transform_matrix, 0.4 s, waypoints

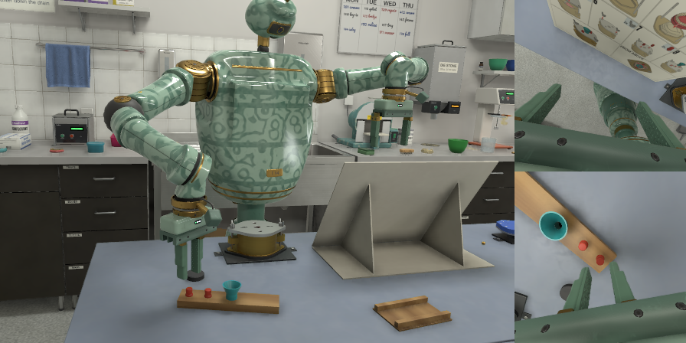R 502 -413 73, 0 1 -100, 41 -91 -1, 28. L 384 240 296, 0 0 -100, 0 -100 0, 110. Base. Camera 1243 -685 443, -85 48 -20, 48 87 4
right matrix: 0.913 0.409 0.001 0.502 0.409 -0.913 0.009 -0.413 0.005 -0.008 -1.000 0.073; gripper: 0.028
left matrix: 1.000 0.001 0.000 0.384 0.001 -1.000 0.000 0.240 0.000 0.000 -1.000 0.296; gripper: 0.110
base: 0.000 0.000 0.000

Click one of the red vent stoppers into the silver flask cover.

right matrix: 0.910 0.414 0.006 0.502 0.414 -0.910 0.005 -0.412 0.008 -0.002 -1.000 0.031
